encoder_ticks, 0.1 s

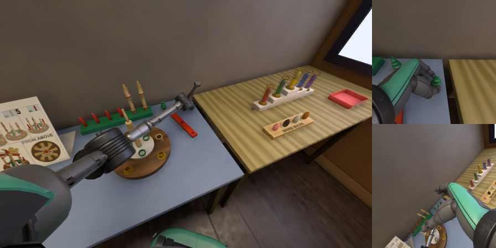R joints 95 53 -35 127 -99 78 -60, 400 -52 589, 21 91 -35, 96 -26 -11, 96, tips 15 -12 123, 21 106 124, 4 106 125, -13 107 122, -28 104 102. L joints 55 14 -47 52 2 -49 107, 742 166 34, 49 -36 -80, -59 -80 0, 11, tips 15 -27 124, 16 -62 126, 6 -44 69, -10 -40 61, -21 -39 55. Torso joints 265. Base. Head 15 41. Camera 126 21 539, 66 19 -72, 25 -97 -3
3134,2647,1647,3493,917,2933,1371,96,15,-12,123,21,106,124,4,106,125,-13,107,122,-28,104,102,2675,2211,1509,2634,2073,1488,3267,11,15,-27,124,16,-62,126,6,-44,69,-10,-40,61,-21,-39,55,265,0,0,2048,2215,2511

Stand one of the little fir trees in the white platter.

3134,2646,1647,3493,917,2933,1371,96,15,-12,123,21,106,124,4,106,125,-13,107,122,-28,104,102,2676,2222,1515,2663,2087,1470,3249,0,17,-45,120,18,-45,120,6,-44,66,-10,-40,58,-21,-39,54,265,0,0,2048,2215,2510
